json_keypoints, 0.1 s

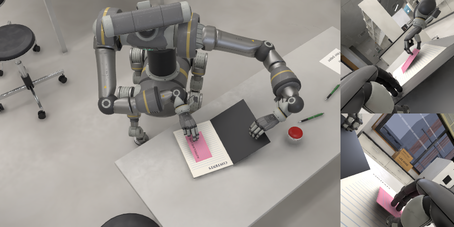R 599 240 38, 41 22 -88, 78 42 47, 17, tips 13 25 104, 19 54 105, 5 54 105, -8 35 50, -18 35 45. L 566 498 73, 18 -31 -93, -47 80 -36, 24, tips 13 -21 105, 18 -58 105, 4 -58 105, -11 -59 102, -23 -60 92. Camera 1526 326 1405, -60 -12 -79, -15 99 -4
{"right": {"points": [549.3, 213.5, 143.5, 584.6, 232.7, 29.0, 613.1, 248.1, 46.2], "thumb": [12.6, 25.0, 103.7], "index": [19.0, 54.2, 104.7], "middle": [4.8, 54.2, 105.1], "ring": [-8.5, 35.1, 50.0], "little": [-18.5, 34.7, 44.6]}, "left": {"points": [544.5, 534.8, 185.0, 555.8, 515.7, 65.0, 576.8, 480.0, 80.9], "thumb": [12.7, -20.6, 104.7], "index": [17.5, -57.5, 105.1], "middle": [3.7, -57.6, 105.4], "ring": [-10.6, -58.5, 102.0], "little": [-22.8, -60.0, 91.8]}}

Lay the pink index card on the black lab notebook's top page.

{"right": {"points": [542.4, 210.0, 141.4, 574.7, 227.6, 25.0, 609.5, 246.4, 46.1], "thumb": [12.8, 19.1, 103.8], "index": [18.8, 58.3, 104.3], "middle": [4.8, 56.6, 105.0], "ring": [-8.5, 35.0, 51.5], "little": [-18.0, 33.2, 47.7]}, "left": {"points": [544.8, 534.7, 185.0, 556.0, 515.5, 65.0, 576.9, 480.0, 80.8], "thumb": [12.6, -20.4, 104.4], "index": [17.5, -57.9, 105.3], "middle": [3.7, -58.0, 105.1], "ring": [-10.5, -58.5, 101.8], "little": [-22.8, -60.5, 91.8]}}
